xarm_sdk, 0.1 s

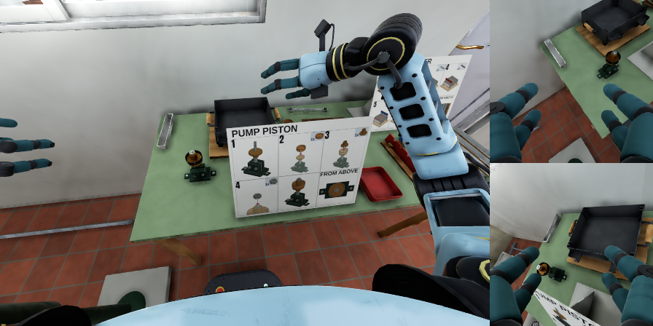R 535 -138 1142, 58 57 -58, 37 -82 -44, 75, tips 19 -44 131, 19 46 131, -19 46 131, -19 -46 131. L 379 368 1149, 66 -28 -70, -52 -84 -15, 74, tips 19 44 131, 19 -46 131, -19 -46 131, -19 46 131. Base. Camera 125 -7 1374, 60 -6 -80, -10 -99 0
right.set_servo_cartesian([534.7, -137.8, 1142.1, -142.9, -43.4, -2.9])
right.set_gripper_position(568)
right.move_thumb(18.6, -44.5, 131.3)
right.move_index(18.6, 46.4, 131.4)
right.move_middle(-18.6, 46.4, 131.4)
right.move_ring(-18.6, -46.3, 131.4)
left.set_servo_cartesian([379.1, 367.8, 1149.1, -168.0, -44.4, -39.9])
left.set_gripper_position(567)
left.move_thumb(18.6, 44.4, 131.4)
left.move_index(18.6, -46.3, 131.5)
left.move_middle(-18.6, -46.3, 131.5)
left.move_ring(-18.6, 46.3, 131.5)
base.move(0.0, 0.0, 0.0)

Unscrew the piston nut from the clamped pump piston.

right.set_servo_cartesian([534.9, -137.9, 1142.0, -142.9, -43.5, -2.9])
right.set_gripper_position(409)
right.move_thumb(18.6, -32.5, 131.3)
right.move_index(18.6, 35.4, 131.4)
right.move_middle(-18.6, 35.4, 131.4)
right.move_ring(-18.6, -35.3, 131.4)
left.set_servo_cartesian([424.1, 387.9, 1142.2, -150.9, -31.0, -69.7])
left.set_gripper_position(418)
left.move_thumb(18.6, 33.4, 131.4)
left.move_index(18.6, -35.3, 131.5)
left.move_middle(-18.6, -35.3, 131.5)
left.move_ring(-18.6, 35.3, 131.4)
base.move(-0.2, 0.0, 0.0)
